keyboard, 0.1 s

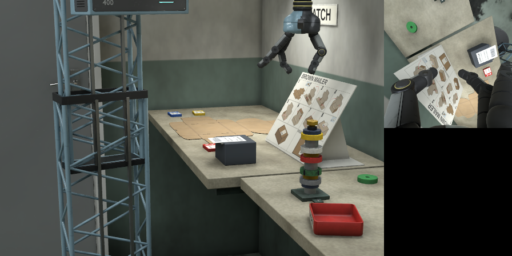R 341 186 1836, -1 100 0, -96 -1 27, 49, tips 0 -37 176, 30 120 161, 0 35 178, -30 120 161. Base. Camera 511, 0 20 98, 100 1 0

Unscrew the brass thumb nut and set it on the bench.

> x1 B 28 -1 -2.8
